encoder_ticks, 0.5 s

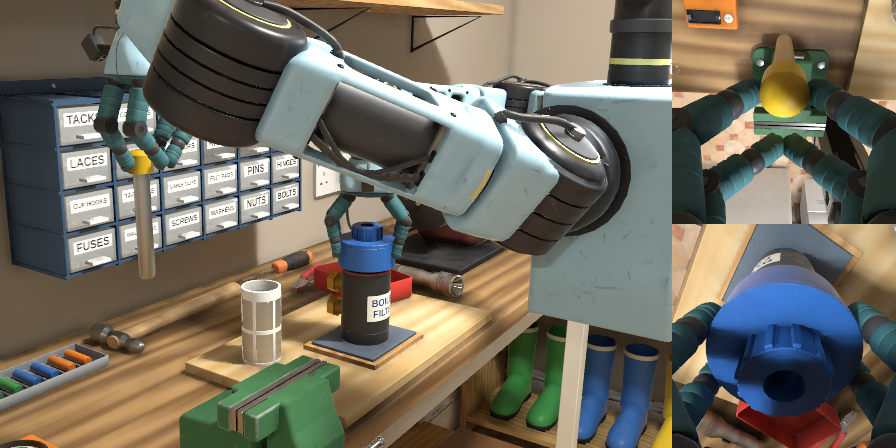R joints 90 31 -84 106 -88 96 -138, 430 -67 175, 0 0 -100, 85 53 0, 69, tips 19 -42 131, 19 43 131, -19 43 131, -19 -43 131. L joints 125 56 -99 89 -70 110 -51, 466 303 350, 0 -1 -100, 5 -100 1, 22, tips 19 19 131, 19 -19 131, -19 -6 127, -19 6 127. Torso joints 730. Base. Camera -144 830 474, 56 -79 -24, -82 -58 1
3074,2399,1097,3249,1043,3142,483,69,19,-42,131,19,43,131,-19,43,131,-19,-43,131,3475,2681,919,3065,1254,3298,1464,22,19,19,131,19,-19,131,-19,-6,127,-19,6,127,730,0,0,2048

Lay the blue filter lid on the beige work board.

3133,2540,1124,3325,1117,3185,757,55,19,-14,126,19,0,120,-19,0,120,-19,0,120,3477,2679,920,3062,1255,3300,1465,7,19,6,126,19,2,122,-19,0,124,-19,0,124,729,0,0,2048
